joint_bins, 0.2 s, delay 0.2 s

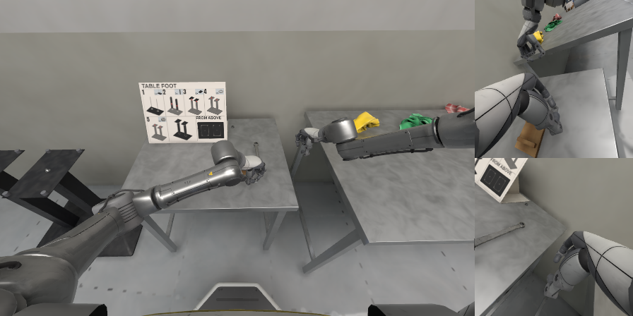R joints 79 63 -119 92 19 -11 100, 712 -293 821, 1 13 -99, 97 25 4, 15, tips 16 29 122, 18 73 123, 7 46 80, -11 43 71. L joints 40 23 -58 106 38 -63 23, 555 -77 794, -7 -11 -99, -58 81 -5, 4, tips 17 -36 122, 19 -64 123, 7 -48 68, -11 -46 61. Torso joints 706. Base. Head 0 48. Camera 135 -2 1403, 67 0 -75, 0 -100 0

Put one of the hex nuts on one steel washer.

128 128 128 128 128 128 128 36 128 128 128 128 128 128 128 128 128 128 128 128 131 143 133 123 154 136 104 1 128 128 128 128 128 128 128 128 128 128 128 128 128 128 128 128 128 128
